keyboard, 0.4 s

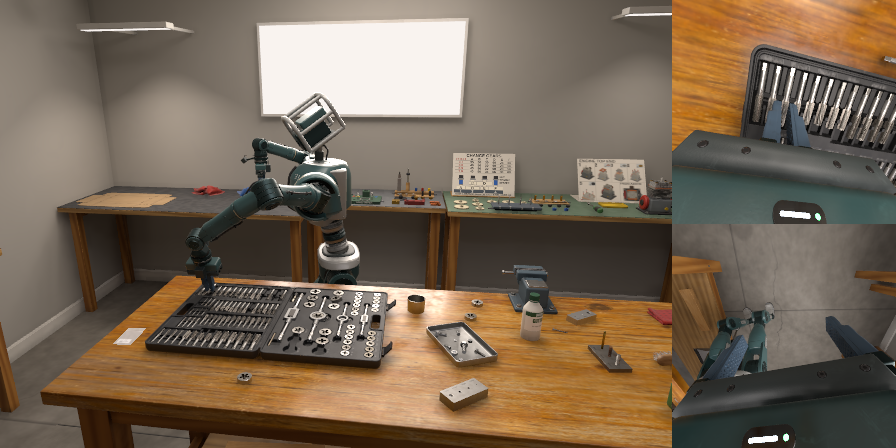R -364 516 2314, 0 100 -1, -6 1 100, 110. L -454 713 1576, 5 96 28, 99 -1 -15, 9. Base. Camera 756, 0 29 96, 100 1 0

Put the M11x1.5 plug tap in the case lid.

L> z15
